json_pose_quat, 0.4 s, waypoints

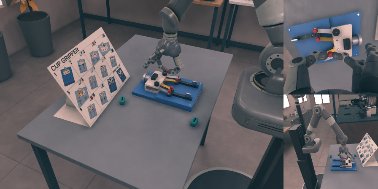R 489 -139 113, 0 0 -100, 97 -26 0, 11, tips 0 -20 158, 30 110 168, 0 15 160, -30 111 168. Base. Camera 183 821 750, 33 -72 -61, -91 -42 0
{"arm": {"position": [0.489, -0.139, 0.113], "rotation": [0.000, -0.793, -0.609, -0.002], "gripper": 0.011, "thumb": [0.000, -0.020, 0.158], "index": [0.030, 0.110, 0.168], "middle": [0.000, 0.015, 0.160], "ring": [-0.030, 0.111, 0.168]}, "base": [0.000, 0.000, 0.000]}

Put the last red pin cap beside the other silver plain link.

{"arm": {"position": [0.453, -0.197, 0.102], "rotation": [0.001, -0.915, -0.403, 0.001], "gripper": 0.000, "thumb": [0.000, -0.018, 0.157], "middle": [0.000, 0.012, 0.159]}}
